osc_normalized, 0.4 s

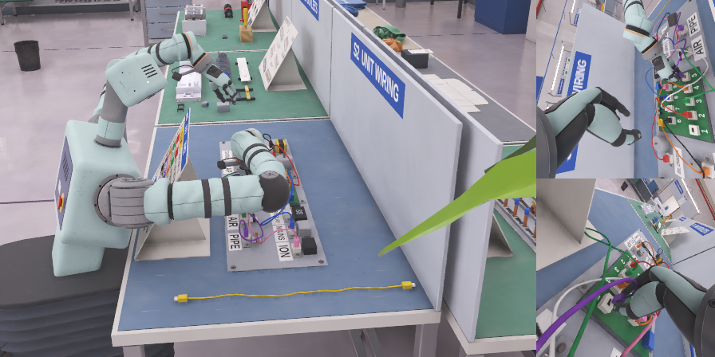R 492 83 860, 7 -2 -100, 27 96 0, 4, tips 13 29 104, 13 53 106, 6 37 55. L 490 239 1082, 37 19 -91, -53 85 -3, 17, tips 12 -19 104, 13 -60 105, 5 -36 62. Base. Camera -16 -1516 1660, 31 86 -42, 94 -34 -2

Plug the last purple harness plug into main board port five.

[-0.011, 0.002, -0.031, -0.031, -0.122, -0.010, 1.00, 0.000, 0.000, 0.000, 0.000, 0.000, 0.000, 0.000, 0.000, 0.000, 0.000, 0.000, 0.000, 0.000, 0.000, 0.000, 0.58, 0.000, 0.000, 0.000, 0.000, 0.000, 0.000, 0.000, 0.000, 0.000, 0.000, 0.000, 0.000]
